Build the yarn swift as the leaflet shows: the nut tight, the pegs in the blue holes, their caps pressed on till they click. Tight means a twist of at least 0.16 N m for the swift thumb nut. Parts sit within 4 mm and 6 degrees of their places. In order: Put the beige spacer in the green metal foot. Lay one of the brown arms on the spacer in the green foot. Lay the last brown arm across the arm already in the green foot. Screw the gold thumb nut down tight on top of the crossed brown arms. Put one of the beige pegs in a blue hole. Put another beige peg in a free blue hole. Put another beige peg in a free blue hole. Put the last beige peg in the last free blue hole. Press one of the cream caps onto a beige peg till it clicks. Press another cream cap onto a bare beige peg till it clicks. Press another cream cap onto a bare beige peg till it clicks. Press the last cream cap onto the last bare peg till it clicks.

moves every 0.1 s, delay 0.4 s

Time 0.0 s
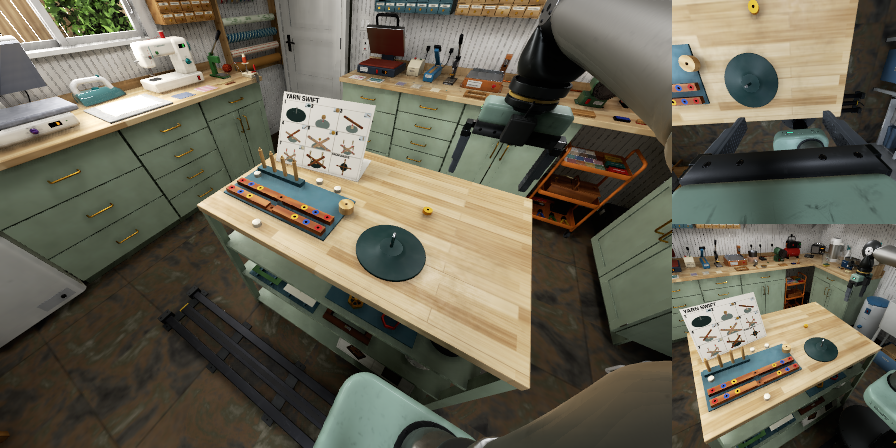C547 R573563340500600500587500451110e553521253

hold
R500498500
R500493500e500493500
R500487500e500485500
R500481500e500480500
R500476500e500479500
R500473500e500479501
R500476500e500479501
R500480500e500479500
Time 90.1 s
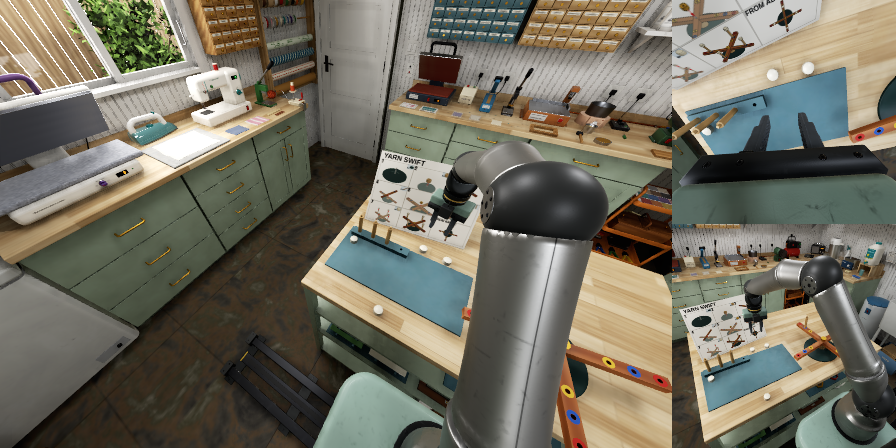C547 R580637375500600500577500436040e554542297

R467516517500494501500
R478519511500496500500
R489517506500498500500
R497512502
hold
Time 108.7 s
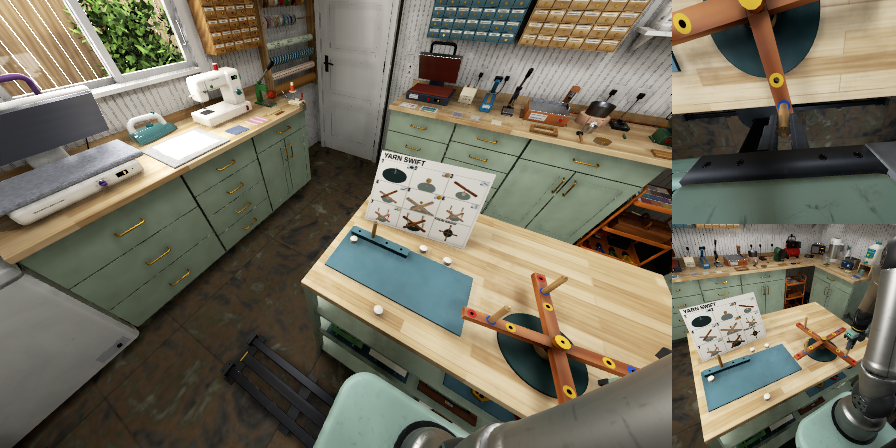C547 R635649259500600500586500449015e573525256

R500500500500500500521
hold
hold
hold
hold
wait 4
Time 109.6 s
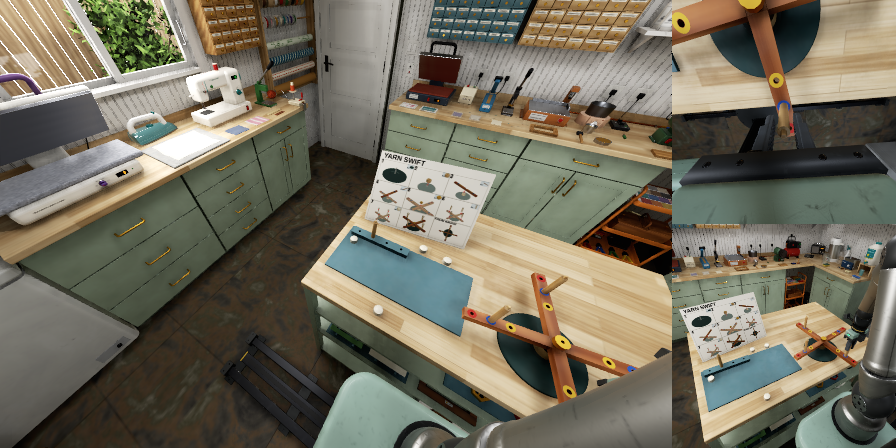C547 R635649258500600500586500449036e573525256

hold
R500493500
R500485500
R500475500
R498468502500500500504
R489470515
R480477529
R474487539
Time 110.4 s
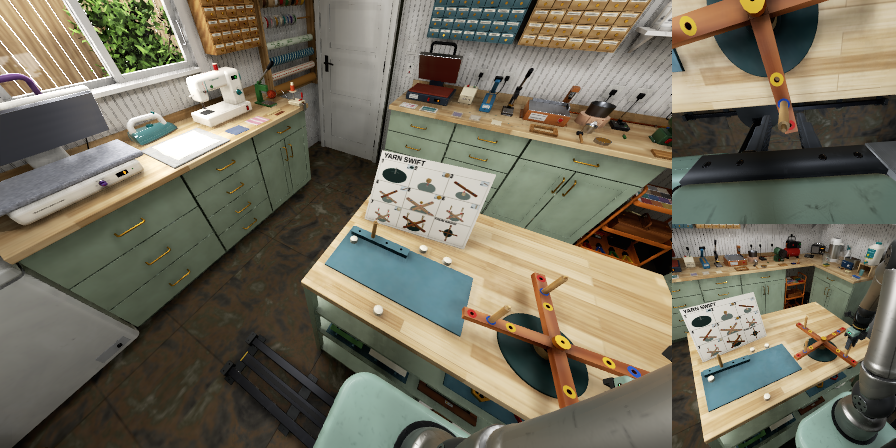C547 R635643259500600500586500449036e569523252

R471495543
R470499545
R470501545
R470502544
R470502545
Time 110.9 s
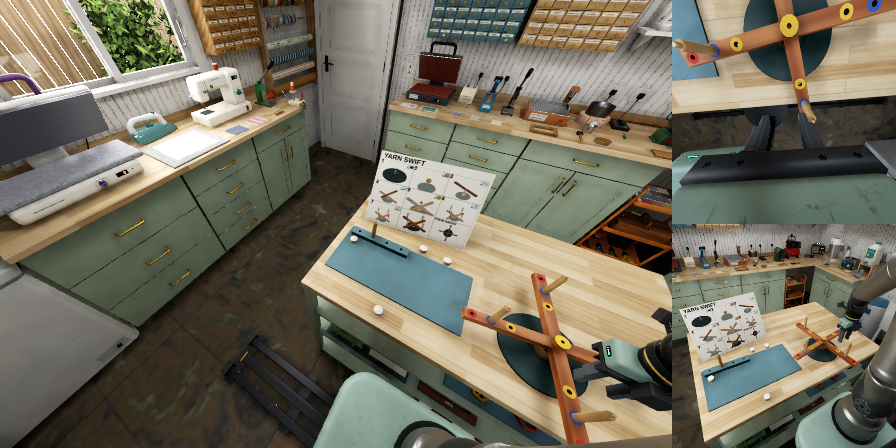C547 R624632274500600500586500449040e559520242

R469502545
R469502545
R470502545
R470502545
R470502544
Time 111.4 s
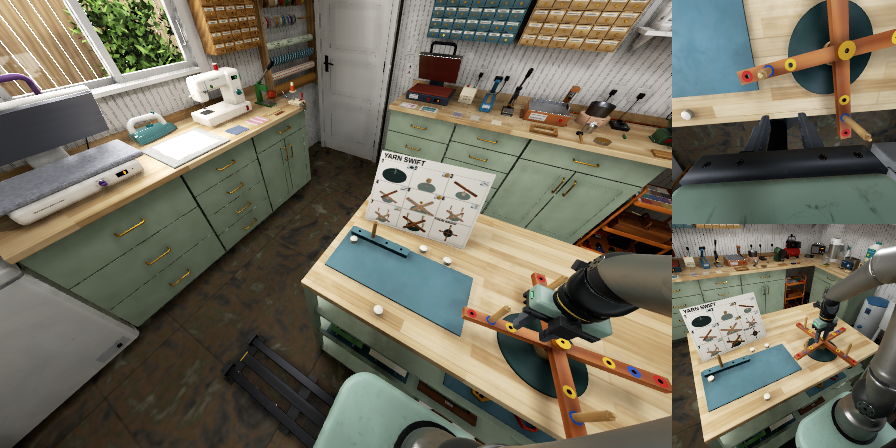C547 R609633296500600500586500449040e557520245

R470502544
R470502545
R469502545
R470503544e490509529
R470503544
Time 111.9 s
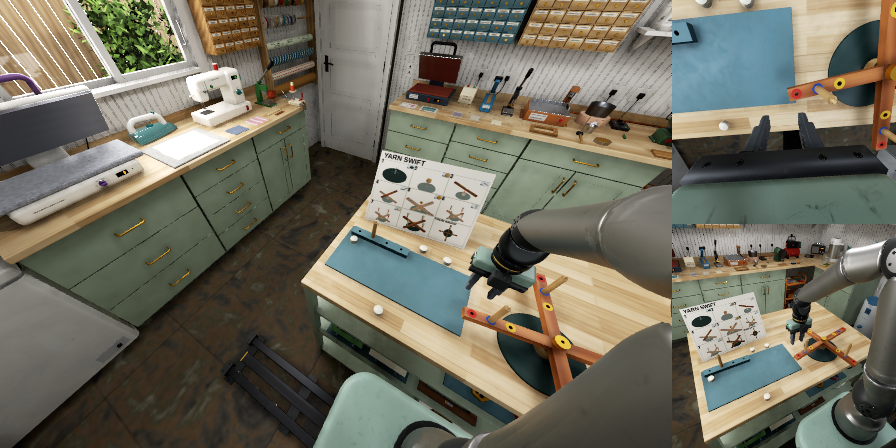C547 R590634323500600500586500449040e555523259

R470502545
R470502545
R470502545
R470502544
R470502544
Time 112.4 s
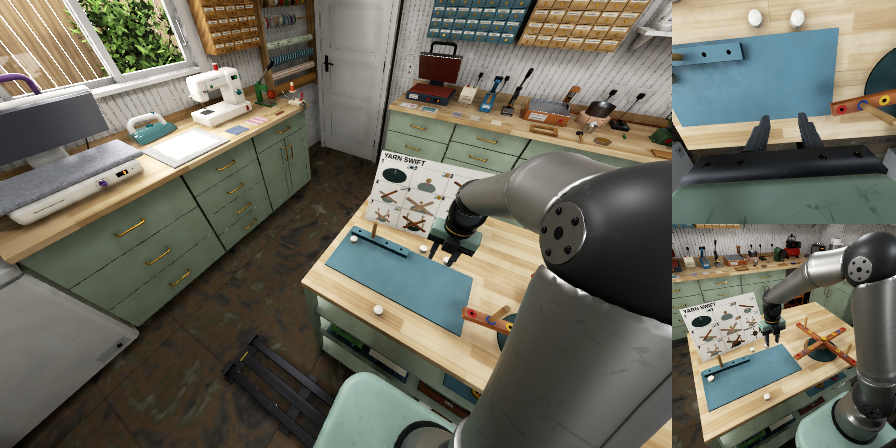C547 R573636348500600500586500449040e550528275

R470503544
R470504545
R470504545
R470506544
R471510542
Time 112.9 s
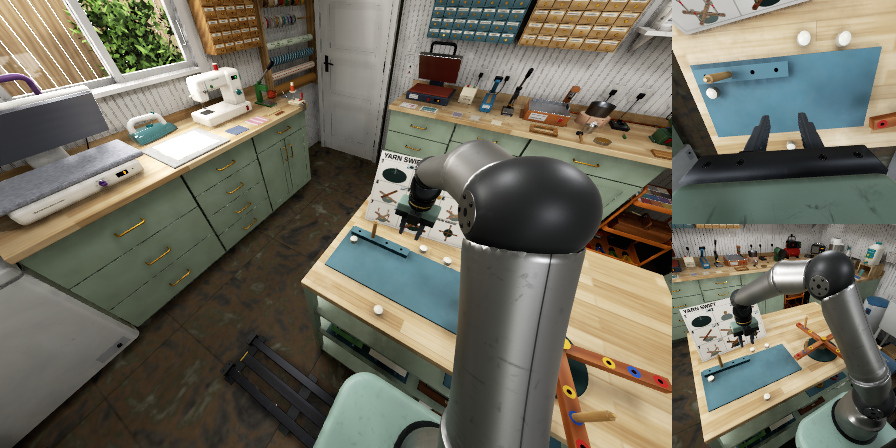C547 R558637370500600500586500449040e545536289

R478516533
R485519522
R493517510
R498512503
R500506500
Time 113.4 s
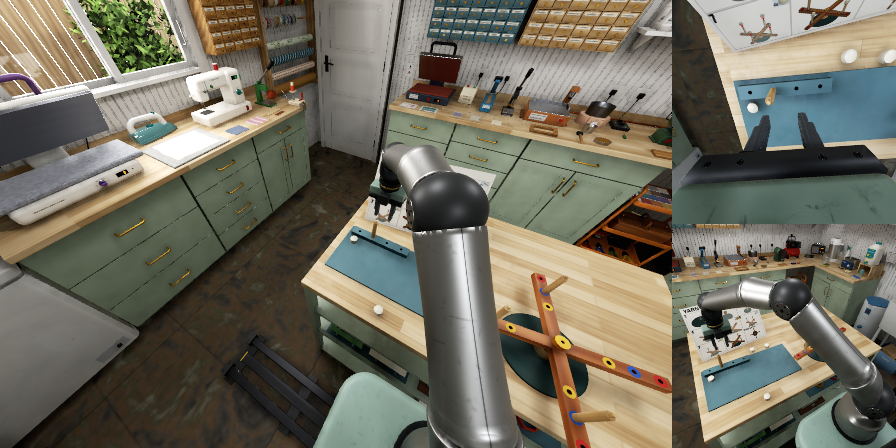C547 R541642394500600500586500449040e538555309

R501502500
hold
hold
R500507500
R500515501
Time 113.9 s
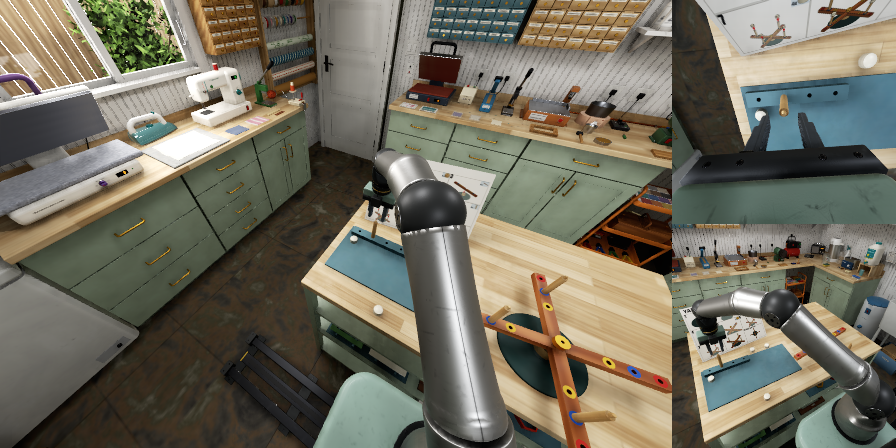C547 R539647397500600500586500449040e537559312

R500522501
R500525500
R500522499
R500516500
R500509500
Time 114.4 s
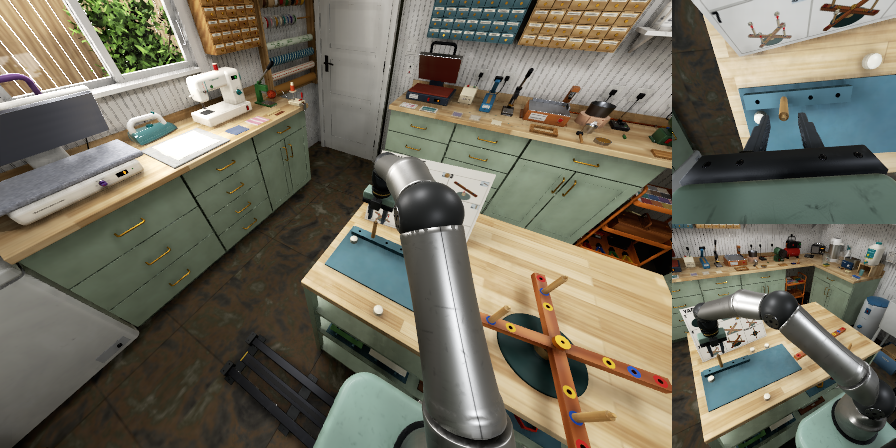C547 R539652397500600500586500449040e537560312

R500505500
hold
hold
R500500500500500500460
hold
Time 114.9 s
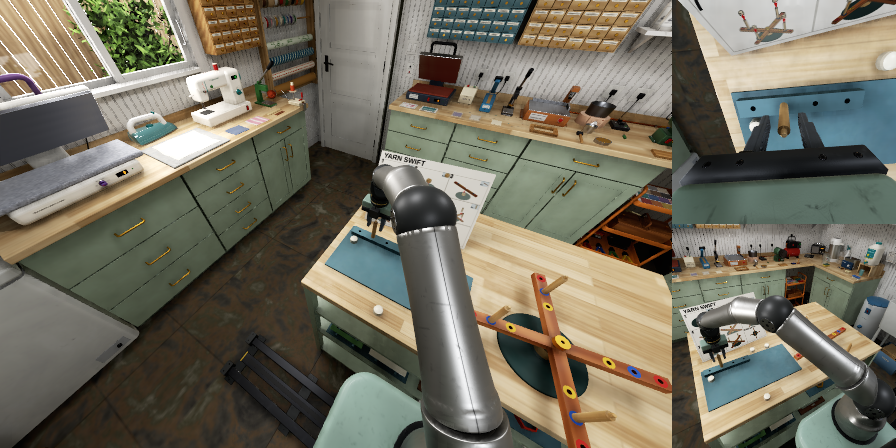C547 R539661397500600500586500449040e537564315

hold
hold
hold
hold
R500494500
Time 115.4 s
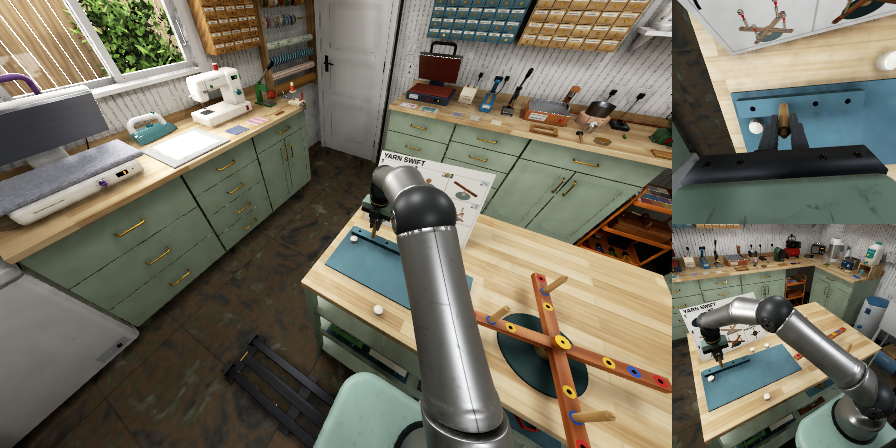C547 R539661397500600500586500449015e537564315

R500488500
R500480500
R502475499
R511474492e502484489
R522477483e506478484
R531483474
R538488469
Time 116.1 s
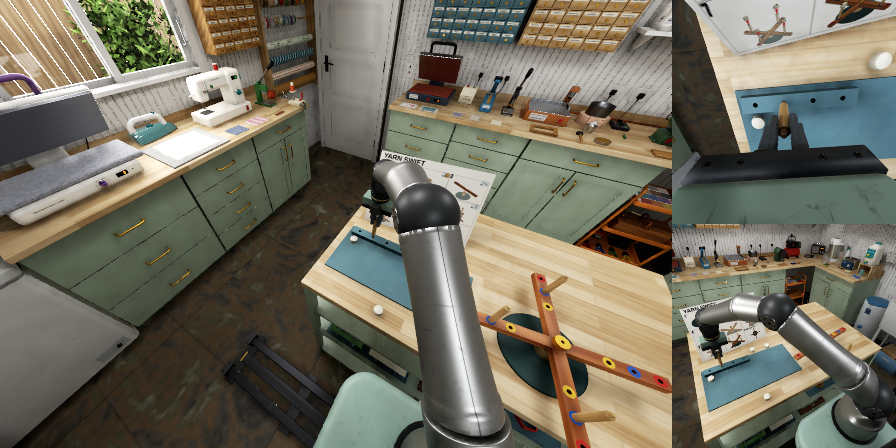C547 R539655397500600500586500449015e537562314

R541492467
R542494467
R542495466
R541496466
R541497467
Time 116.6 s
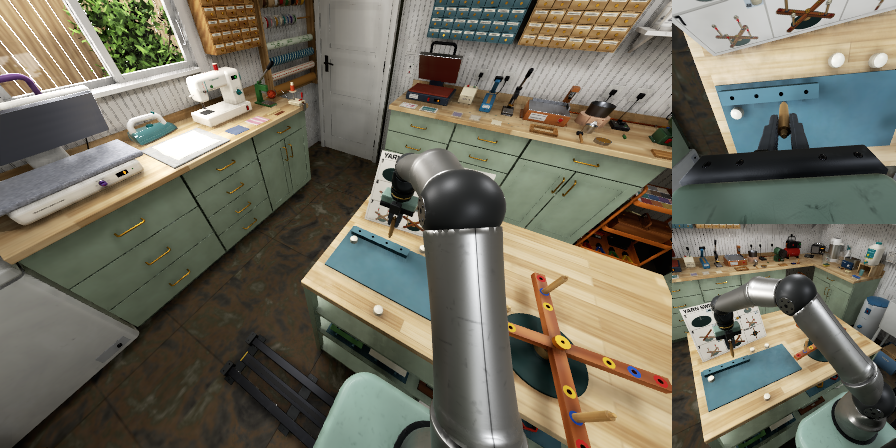C547 R557644383500600501586500449015e544547302

R542496467
R542496466
R542496466
R541497467
R541496467
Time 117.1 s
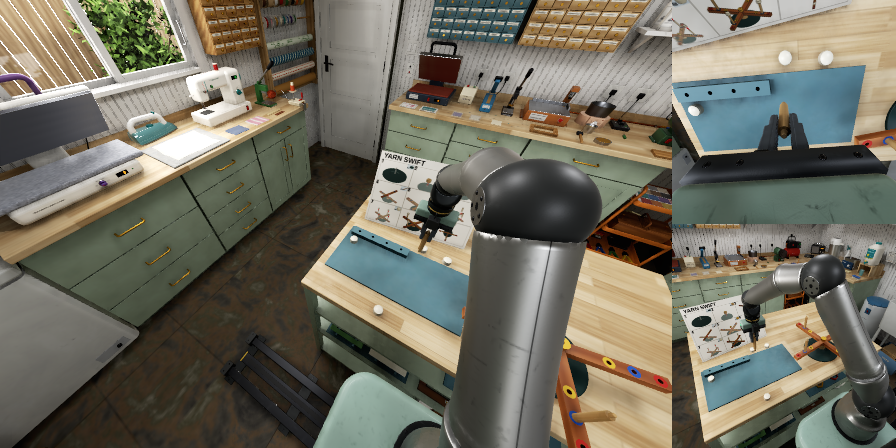C547 R577642367500600500586500449015e552539293

R541496467
R542497467
R542497467
R541496466e511497490
R541496466
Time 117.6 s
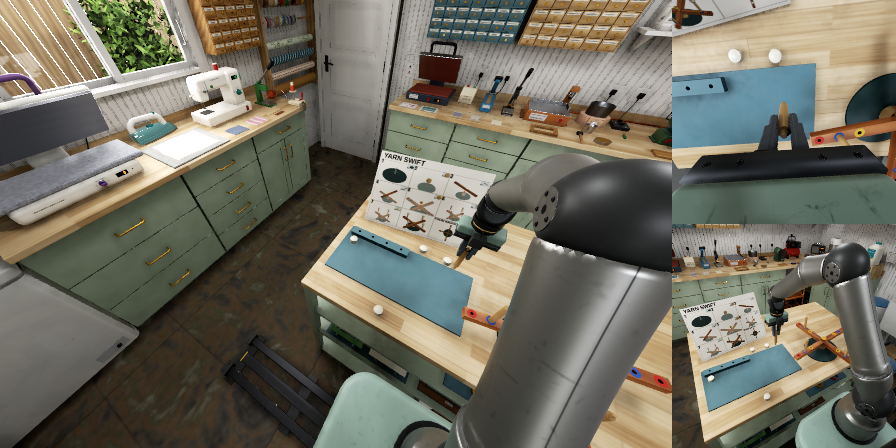C547 R601640349500600500586500449015e561533284

R541496467
R542496467
R542496467
R541497467
R541497467
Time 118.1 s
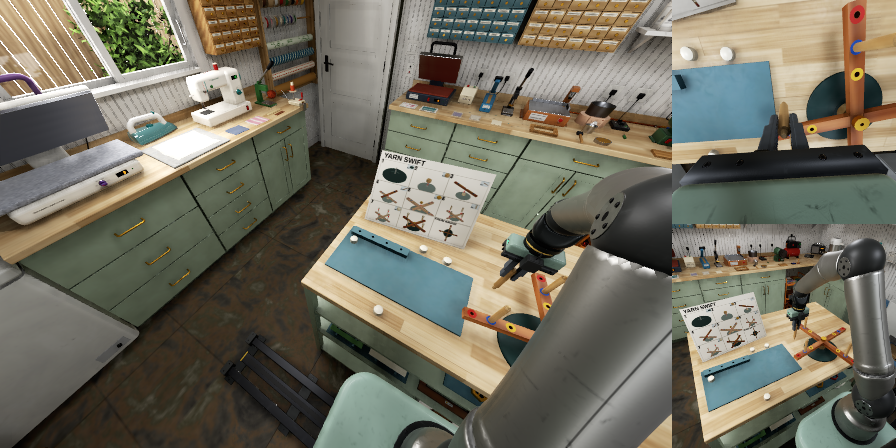C547 R626638329500600500586500449015e570531276

R541497466
R542496466
R542496466
R541497467
R541497467
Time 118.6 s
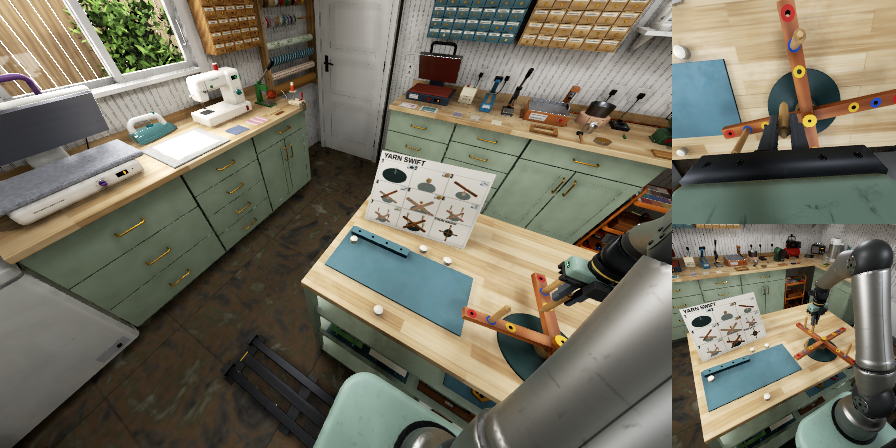C547 R649636311500600500586500449015e580533272

R542498467
R542501467
R540505468
R531511474
R521516483
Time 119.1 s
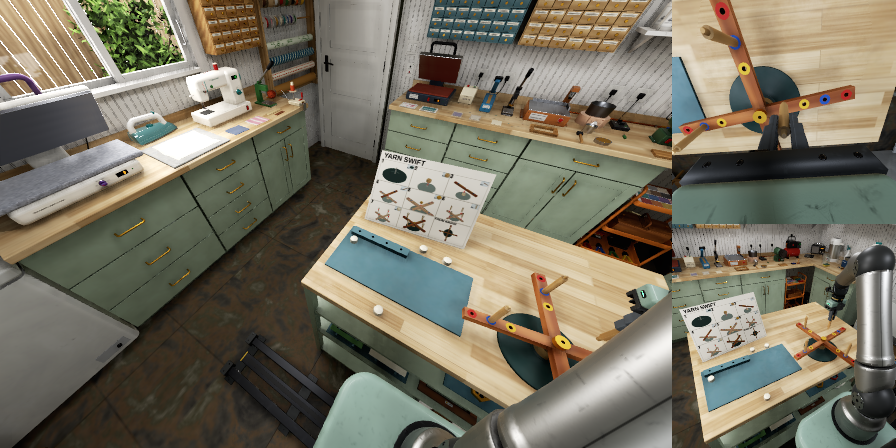C547 R670634294500600500586500449015e591536270

R510516492e510510503
R503512498e504505505
R500506500
hold
hold
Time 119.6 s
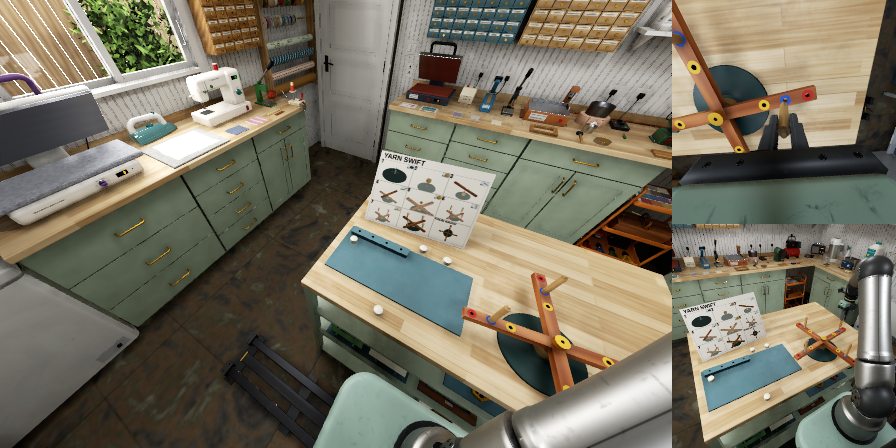C547 R687640281500600500586500449015e605544267

hold
R499502500
R499505499
R499507500
R499506500
R500506500
